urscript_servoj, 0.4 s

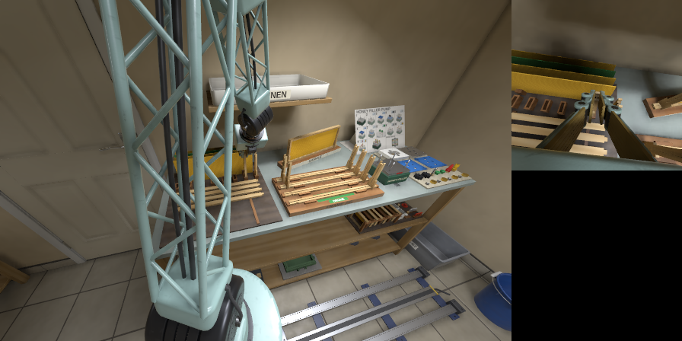R joints 119 13 140 118 20 -142, -190 -602 177, -1 -64 -77, -100 2 0, 9. Torso joints 35. Base. Head -106 37. Camera -44 127 629, -22 -77 -60, -96 27 0
servoj([2.0846, 0.2274, 2.4486, 2.0539, 0.3547, -2.4748])
rq_move(242)
set_torso([0.035])
set_base([0.000, 0.000, 0.0000])
set_head([-1.8456, 0.6472])

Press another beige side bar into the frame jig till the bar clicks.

servoj([2.1091, 0.1720, 2.4273, 1.8215, 0.3379, -2.2514])
rq_move(255)
